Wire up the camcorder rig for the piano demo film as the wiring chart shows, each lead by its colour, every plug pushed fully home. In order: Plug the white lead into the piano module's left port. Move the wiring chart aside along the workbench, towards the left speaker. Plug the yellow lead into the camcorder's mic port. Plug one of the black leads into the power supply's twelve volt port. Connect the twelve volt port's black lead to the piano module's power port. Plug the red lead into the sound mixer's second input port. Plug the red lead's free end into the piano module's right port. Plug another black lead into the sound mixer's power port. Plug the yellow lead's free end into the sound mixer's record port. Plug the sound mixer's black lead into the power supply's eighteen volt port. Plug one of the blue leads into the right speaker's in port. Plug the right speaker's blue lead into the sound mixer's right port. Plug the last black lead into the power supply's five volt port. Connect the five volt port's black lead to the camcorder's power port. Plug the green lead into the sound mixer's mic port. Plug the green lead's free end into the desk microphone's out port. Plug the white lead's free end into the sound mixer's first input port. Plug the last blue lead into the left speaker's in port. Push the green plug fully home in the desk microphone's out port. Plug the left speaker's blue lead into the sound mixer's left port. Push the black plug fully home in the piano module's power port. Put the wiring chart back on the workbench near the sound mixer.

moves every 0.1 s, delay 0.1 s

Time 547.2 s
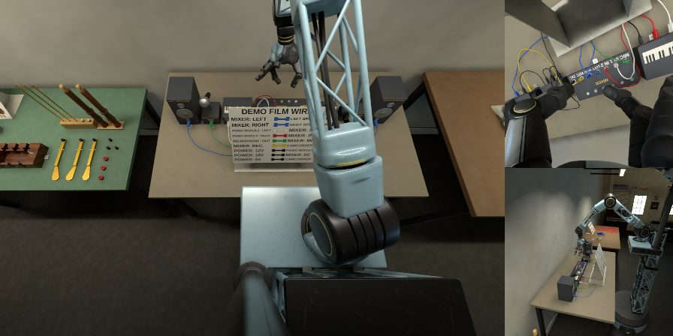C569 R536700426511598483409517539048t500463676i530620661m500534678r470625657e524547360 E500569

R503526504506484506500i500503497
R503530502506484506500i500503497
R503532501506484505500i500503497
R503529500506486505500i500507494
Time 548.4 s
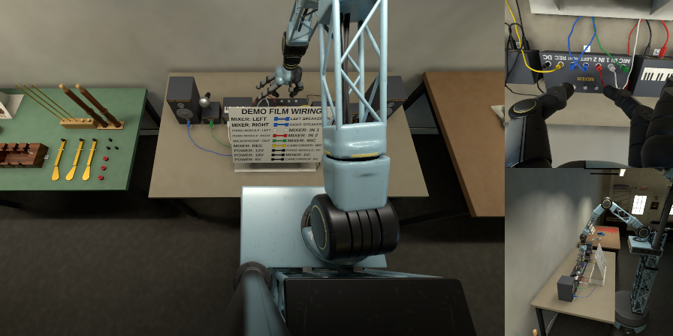C569 R538722428500600500400500500048t500463676i530622660m500534678r470625657e538554368 E500569

Ri500503497
hold
hold
hold
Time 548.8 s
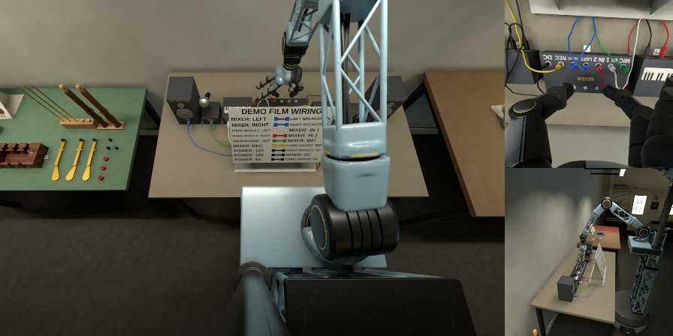C569 R538723428500600500400500501048t500463676i530621660m500534678r470625657e538554368 E500569

Ri500503497
hold
hold
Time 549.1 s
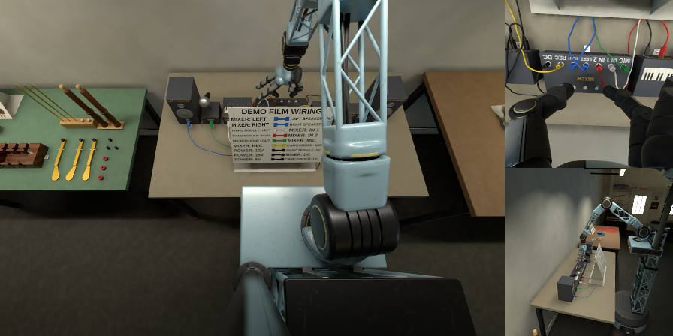C569 R538722428500600500400500501048t500463676i530620661m500534678r470625657e538554368 E500569

Ri500503497
hold
Ri500503497
Ri500503497
Ri500503497
Ri500507494
hold
Ri500508493
Ri500503497
done
